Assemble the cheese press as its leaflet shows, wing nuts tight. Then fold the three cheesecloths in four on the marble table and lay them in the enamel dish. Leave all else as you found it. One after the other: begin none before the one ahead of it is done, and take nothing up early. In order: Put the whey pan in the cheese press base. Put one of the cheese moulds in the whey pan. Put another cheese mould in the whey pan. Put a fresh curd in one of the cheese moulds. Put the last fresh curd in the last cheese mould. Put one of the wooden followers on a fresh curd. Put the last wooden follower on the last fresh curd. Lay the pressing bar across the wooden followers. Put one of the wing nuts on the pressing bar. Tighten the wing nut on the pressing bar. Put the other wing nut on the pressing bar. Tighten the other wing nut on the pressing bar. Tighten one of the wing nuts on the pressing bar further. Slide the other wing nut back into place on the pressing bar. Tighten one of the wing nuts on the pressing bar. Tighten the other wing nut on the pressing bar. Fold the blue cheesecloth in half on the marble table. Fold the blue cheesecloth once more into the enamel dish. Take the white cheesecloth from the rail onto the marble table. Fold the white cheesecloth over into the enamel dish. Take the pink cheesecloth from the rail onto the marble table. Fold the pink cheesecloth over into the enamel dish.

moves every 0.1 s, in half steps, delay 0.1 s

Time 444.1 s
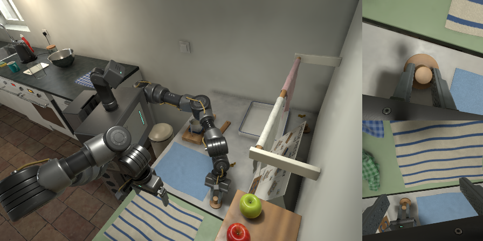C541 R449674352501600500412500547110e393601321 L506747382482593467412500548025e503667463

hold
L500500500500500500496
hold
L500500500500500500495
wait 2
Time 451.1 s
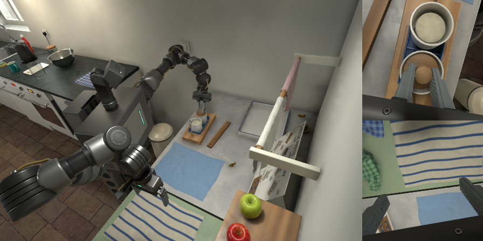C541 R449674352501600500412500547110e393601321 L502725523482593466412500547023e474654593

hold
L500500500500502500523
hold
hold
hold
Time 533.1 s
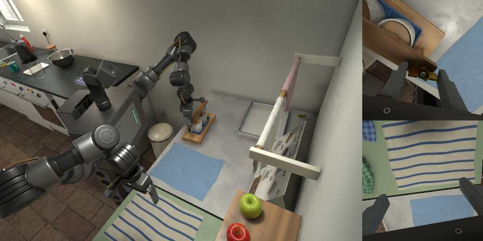C541 R440674354500600500411500547110e384601323 L485714491500600500488500401046e491619547

hold
L499500502500500500492
hold
L499500502
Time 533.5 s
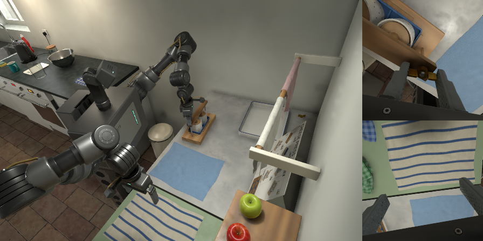C541 R440674354500600500411500547110e384601323 L485714491500600499488499401041e491619547

hold
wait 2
L499500502500528500500
L499500502500558500500
L499500502500574500500
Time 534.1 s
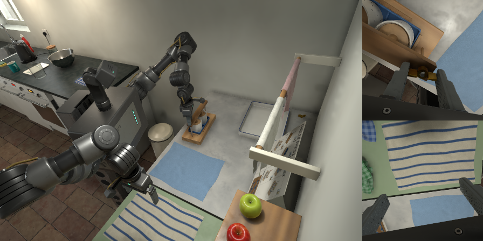C541 R440674354500600500411500547110e384601323 L485714491500600499476499403041e491620547

L499500502500576500500
L499500502500576500500e501500498
L499500502500576500500
L499500502500576500500
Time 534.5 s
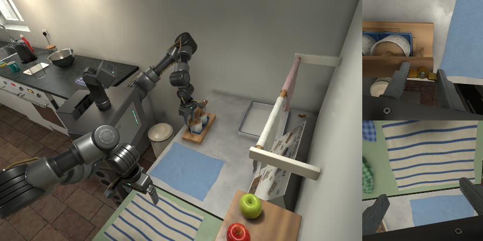C541 R440674354500600500411500547110e384601323 L484714491500600500431500428041e492621547

L499500502500576500500
L499500502500574500500
L499500502500576500500e500498504
L501500503498576499500
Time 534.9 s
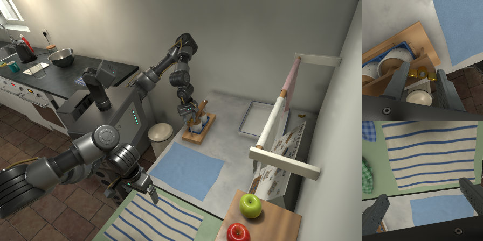C541 R440674354500600500411500547110e384601323 L484714491500600500402500479041e493622547

L501500503498576499500
L501500503500574500500
L501500503500574500500
L501500503500574500500e499500502
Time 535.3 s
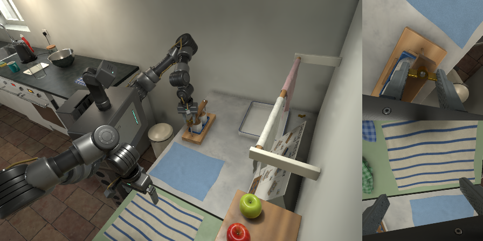C541 R440674354500600500411500547110e384601323 L484714491500600500405500531041e493623548

L501500503500574500500
L501500503500576500500
L501500503500576500500
L501500503500576500500e501500503
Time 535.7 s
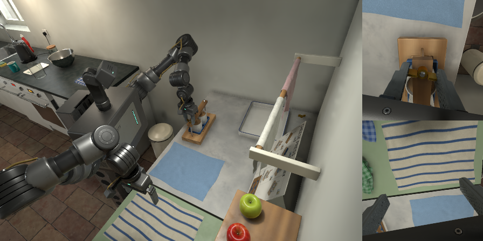C541 R440674354500600500411500547110e384601323 L484714491500600500433500574041e493623548

L501500503500574500500
L502500501500574500500
L502500501500576500500
L502500501498576499500e499500502
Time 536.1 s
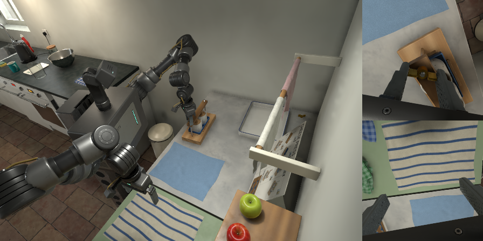C541 R440674354500600500411500547110e384601323 L484714491500600500479500598041e494624548

L502500501498570499500
L502498501500546500500
hold
hold
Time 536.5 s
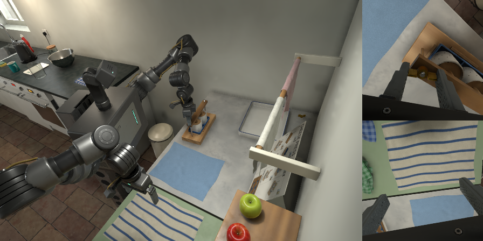C541 R440674354500600500411500547110e384601323 L484714491500600500512500599041e494624548

hold
L502498501500498500517
hold
hold
hold
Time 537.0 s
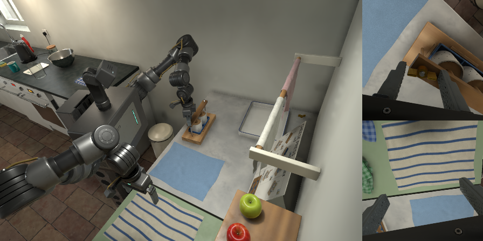C541 R440674354500600500411500547110e384601323 L484714491500600500512500599058e494624548

hold
hold
L500500500500476500500
L500500500500436500500
L500500500500402500500e497496501
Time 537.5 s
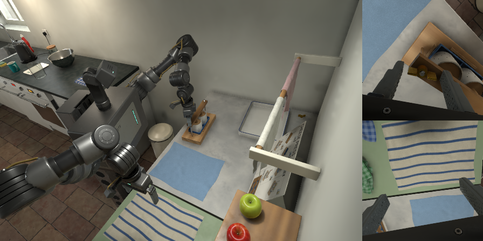C541 R440674354500600500411500547110e384601323 L484714491500600500501500600058e494624548

L500500500500388500500
L500500500500386500500e496492500
L500500500500388500500
L500500500500388500500
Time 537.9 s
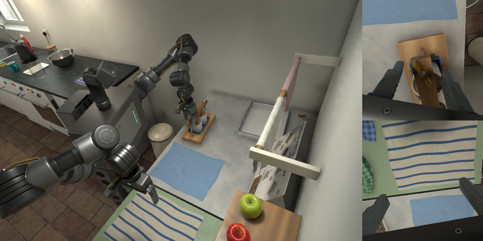C541 R440674354500600500411500547110e384601323 L485714491500600500426500567058e493623548

L500500500500386500500e496494498
L500500500500386500500
L498500499500388500500
L497500501500386500500e496492495
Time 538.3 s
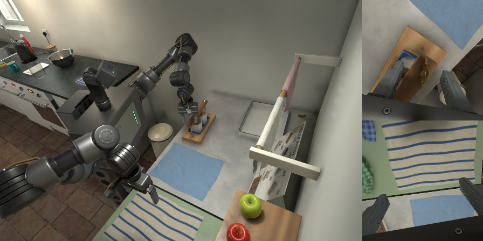C541 R440674354500600500411500547110e384601323 L484714491500600500400500494058e493622548

L499500502502386501500
L502498501502386501500
L500500500500388500500
L500500500501388498500e496492498
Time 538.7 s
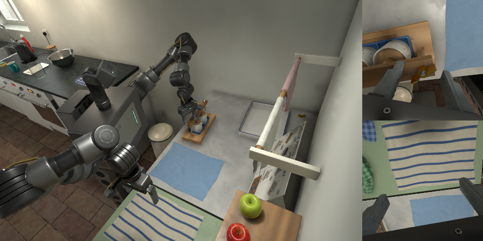C541 R440674354500600500411500547110e384601323 L485714491500600500433499426058e492621548

L500500500500386500500
L498498499500408500500
L500500500500452500500
L500500500
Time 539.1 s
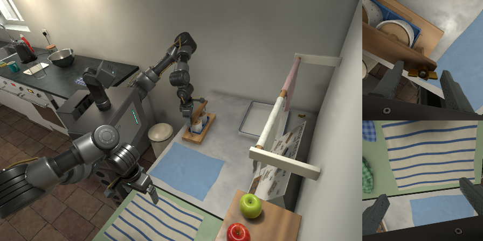C541 R440674354500600500411500547110e384601323 L484714491500600499487499401058e492620548

hold
L500500500500500500488
hold
hold
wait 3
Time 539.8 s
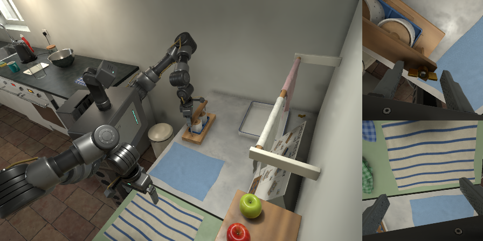C541 R440674354500600500411500547110e384601323 L484714491500600500488500401058e492620548

hold
hold
L500500500500500500497
hold
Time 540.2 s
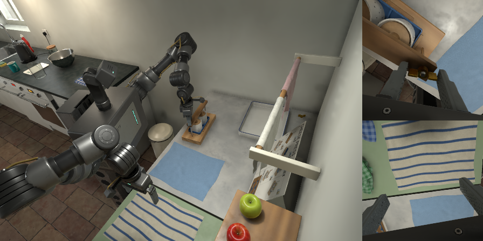C541 R440674354500600500411500547110e384601323 L484714491500600500488500401043e492620548

L500500500500500500492
hold
L499500502
hold
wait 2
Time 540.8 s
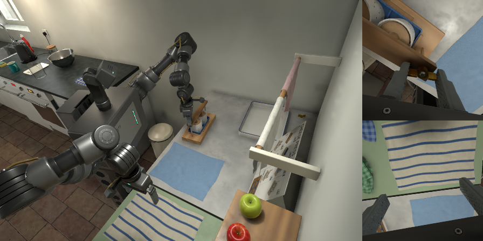C541 R440674354500600500411500547110e384601323 L485714491500600499488499401041e492620548

L499500502500516500500
L499500502500530500500e498496495
L500500500500538500500
L500500500500540500500
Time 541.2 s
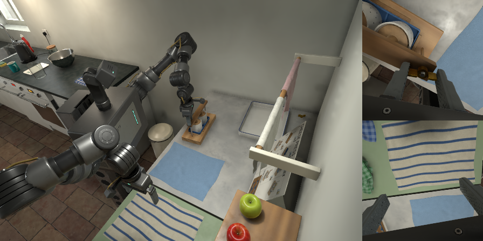C541 R440674354500600500411500547110e384601323 L485714491500600500475499403041e492620548

L500500500500540500500
L500500500500540500500
L500500500500538500500
L500500500500538500500
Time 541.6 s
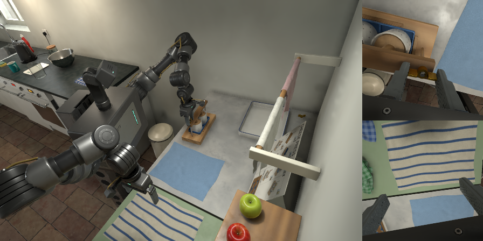C541 R440674354500600500411500547110e384601323 L484714491500600500449500414041e492620547

L500500500500540500500
L500500500500540500500e499496497
L500500500500538500500
L500500500500538500500
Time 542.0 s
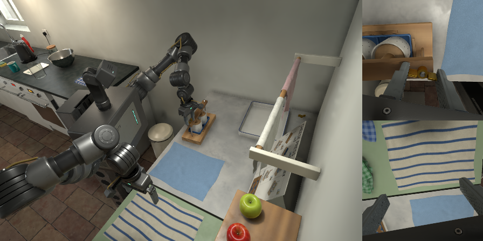C541 R440674354500600500411500547110e384601323 L484714491500600500426500433041e492620547

L500500500500540500500
L498500499500540500500
L498500499500540500500
L498500499500538500500
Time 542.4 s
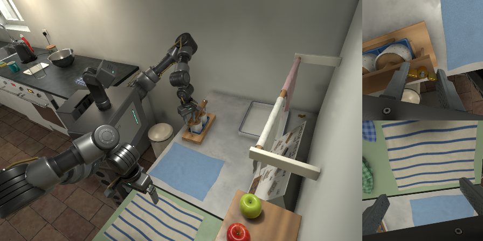C541 R440674354500600500411500547110e384601323 L484714491500600500410500456041e493621547

L498500499500538500500
L498500499500538500500e499498497
L498500499500540500500
L498500499500540500500
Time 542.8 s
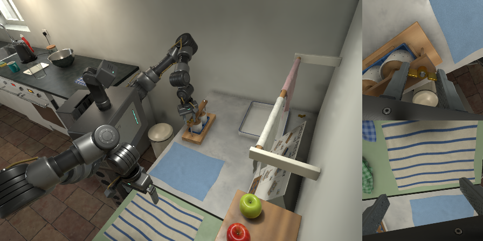C541 R440674354500600500411500547110e384601323 L484715491500600500402500481041e493621547

L498500499500538500500
L498500499500538500500
L498500499500540500500
L498500499500540500500
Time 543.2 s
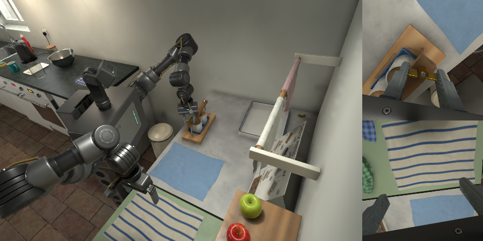C541 R440674354500600500411500547110e384601323 L484715491500600500400500505041e493622547

L498500499500538500500e499496497
L498500499500538500500
L498500499500538500500
L498500499500540500500
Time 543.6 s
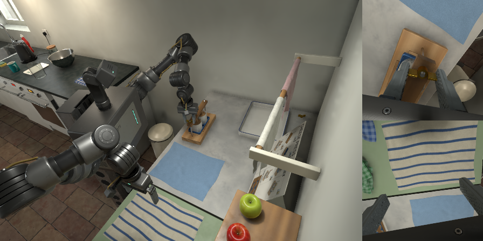C541 R440674354500600500411500547110e384601323 L484715491500600500406500535041e493622547

L498500499500540500500
L498500499500538500500
L498500499500538500500
L496500498500540500500e499498497
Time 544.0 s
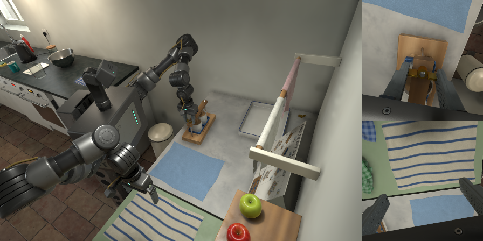C541 R440674354500600500411500547110e384601323 L484715491500600501419500559041e493623547

L496500498500540500500
L496500498500540500500
L496500498499538502500
L496500498501538503500
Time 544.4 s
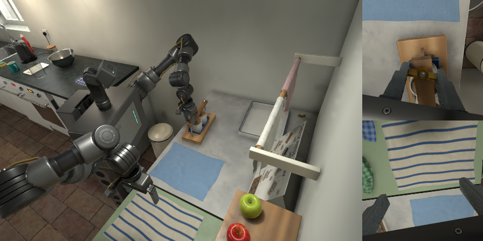C541 R440674354500600500411500547110e384601323 L484715491500600501438500579041e493623547

L496500498502538501500
L496500498500540500500
L496500498499540502500e498496499
L496500498501540503500
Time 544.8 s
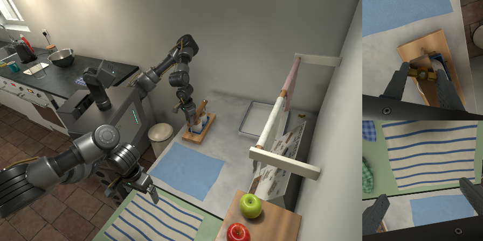C541 R440674354500600500411500547110e384601323 L484715491500600501462500592041e494623547

L496500498501538503500
L496500498500538500500
L496500498500540500500
L496500498502540501500
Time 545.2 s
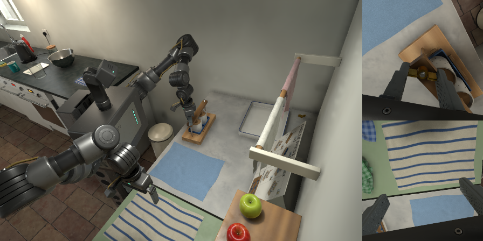C541 R440674355500600500411500547110e384601323 L484715491501600501485500599041e494623547

L496500498501538503500
L496500500501536503500
L496500498502524501500
hold
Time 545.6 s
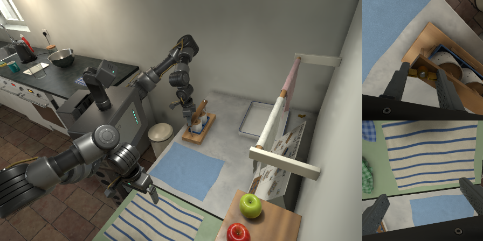C541 R440674354500600500411500547110e384601323 L484715491500600501511499599041e494624547

hold
L496500498500500500517
hold
hold
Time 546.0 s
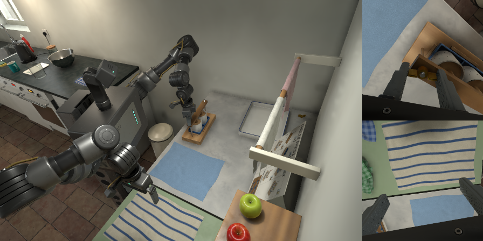C541 R440674354500600500411500547110e384601323 L484715491500600500513500599056e494624547

hold
L499500502502492501500
L501500503500456500500e496492500
L500498500500416500500
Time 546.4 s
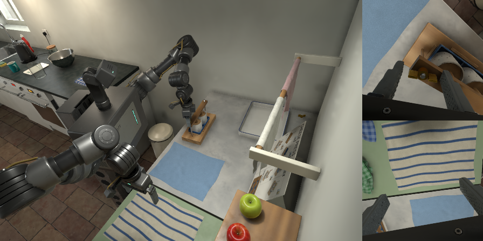C541 R440674354500600500411500547110e384601323 L484715491500600501502499600058e494624547

L500498500500390500500
L500500500501386498500e497494496
L502500501501386498500
L500500500499386497500
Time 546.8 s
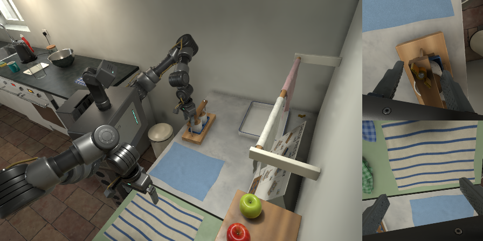C541 R440674354500600500411500547110e384601323 L484715491500600501432499574058e493622546

L500500500498388499500e496494500
L500500500500388500500
L500498500500386500500
L498500499501386498500e498494499
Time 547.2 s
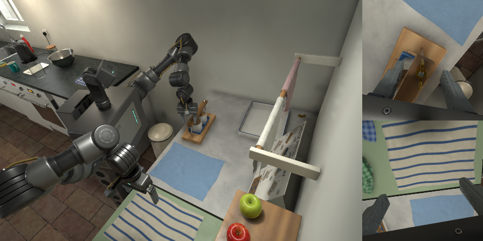C541 R440674354500600500411500547110e384601323 L484714491500600501400500504058e493621546

L500500500501386498500
L500500500501388498500e496490498
L500500500501388498500
L500500500501388498500
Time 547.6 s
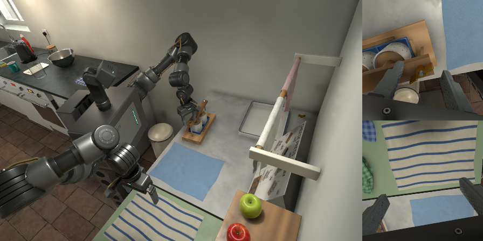C541 R440674354500600500411500547110e384601323 L484715491500600501426501433058e492620546

L500500500498386499500e494492499
L500500500498394499500
L499500502500430500500
L498498499500472500500
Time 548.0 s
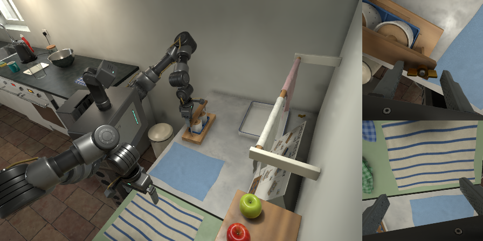C541 R440674354500600500411500547110e384601323 L484715491500600501485501401058e492619546

hold
L500500500500500500488
hold
hold
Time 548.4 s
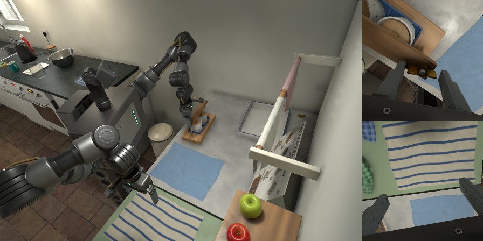C541 R440674354500600500411500547110e384601323 L484715491500600501488501401046e492619546

hold
L500500500500500500497
hold
L500500500500500500491
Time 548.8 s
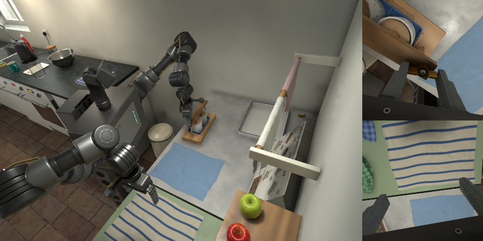C541 R440674354500600500411500547110e384601323 L484715491500600501488501401043e492619546

hold
hold
hold
hold
L499500497500500500504
L499502497
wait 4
L499502497500518500500
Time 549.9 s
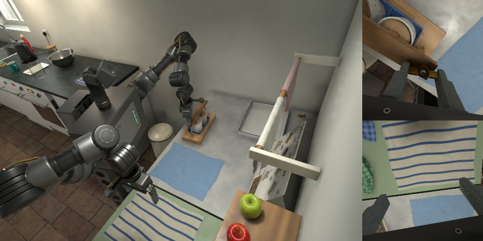C541 R440674355500600500411500547110e384601323 L484715491500600501488501401041e492619546

L499502497500536500500
L499502497500546500500
L499502497500546500500
L499502497500546500500
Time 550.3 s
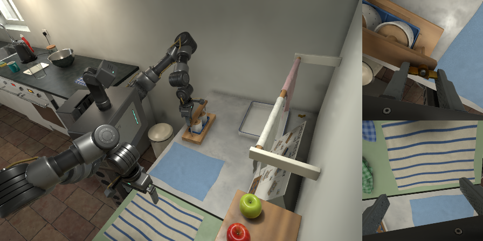C541 R440674355500600500411500547110e384601323 L484715491500600501469501405041e492619546

L499502497500546500500e502500496
L498502495500546500500
L498502495500546500500
L498502495500546500500
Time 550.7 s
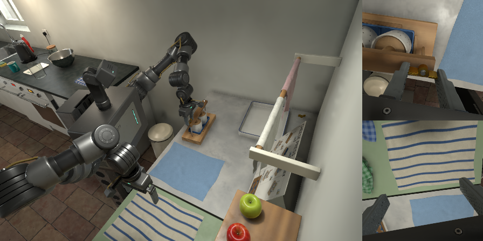C541 R440674355500600500411500547110e384601323 L484715492500600501438501421041e492620546

L498502495499544502500
L498502495499530502500
hold
hold
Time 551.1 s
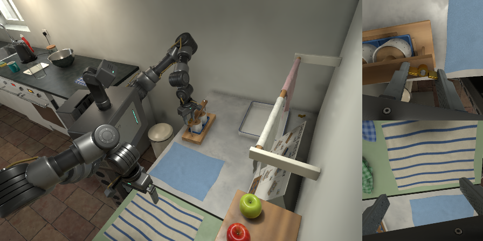C541 R440674355500600500411500547110e384601323 L484715492500600501421501438041e493621546

hold
L497502494500518500500
L497502494499536502500e498498495
L497502494499546502500
